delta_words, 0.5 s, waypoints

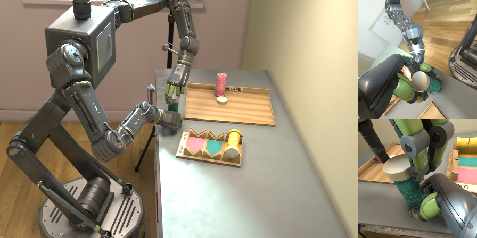R 32 1067 1570, 9 70 71, 99 0 -12, 29, tips 14 16 124, 14 75 125, 6 45 62, -10 43 56, -22 42 51. L 30 951 1574, 1 100 0, 42 0 91, 62, tips 15 -8 124, 24 -85 125, 6 -85 126, -10 -40 66, -21 -39 59. Base. Camera 1081, 3 56 83, 100 -5 0

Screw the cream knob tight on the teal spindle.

R down 1 tipaway 0 close 15t501531492i505470492m500500500r500500499l501499500 L near 2 ccw 26 close 1t500500500i500500500m500499500r500500499l500500500 B500500500
